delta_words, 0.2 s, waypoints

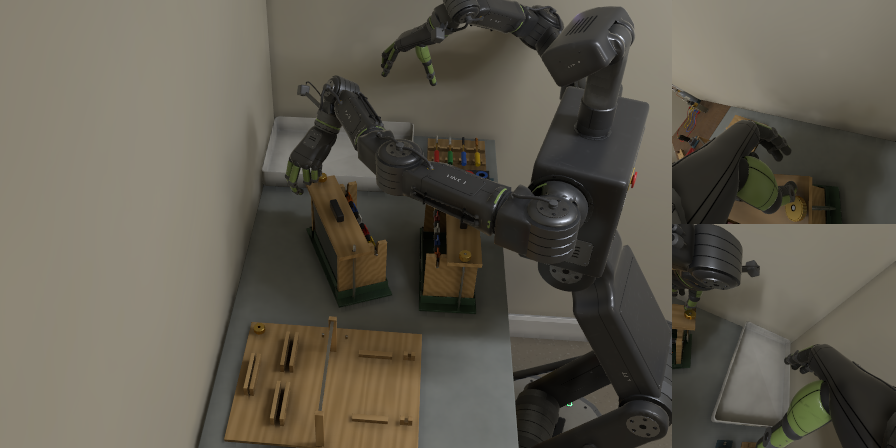R 163 1060 1700, 0 100 0, -92 0 39, 96, tips 15 -12 123, 21 106 124, 4 106 125, -13 107 122, -28 104 102. L -78 1215 1501, 0 100 0, 68 0 73, 34, tips 12 -25 123, 24 -75 125, 6 -74 126, -10 -41 65, -22 -39 59. Base. Camera 1390, -1 67 74, 100 1 0

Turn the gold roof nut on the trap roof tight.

R away 1 L right 5 away 14 tipaway 0 open 5t506505501i500499500m500499500r500500499l500500500 B500500500
